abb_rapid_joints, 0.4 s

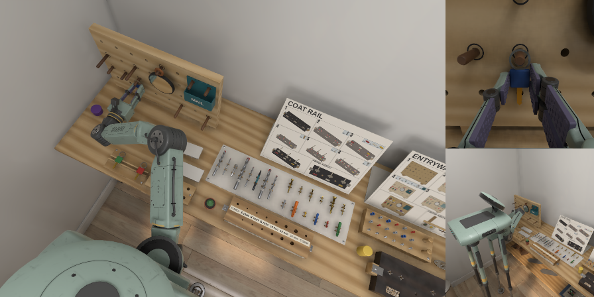R joints -21 109 -126 93 -153 97 125, 765 458 147, 100 2 0, 2 -100 0, 27. Torso joints 606. Base. Camera 278 -110 1100, 39 11 -92, 43 -90 7
MoveAbsJ [-20.9,109.3,-126.5,92.5,-152.9,97.4,125.3], vmax, fine, tool0;
g_MoveTo 27.3;
Set_torso [605.8];
Set_base [0.0,0.0,0.0];

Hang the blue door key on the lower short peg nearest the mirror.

MoveAbsJ [-20.9,109.3,-126.3,92.5,-152.9,97.4,125.5], vmax, fine, tool0;
g_MoveTo 44.4;
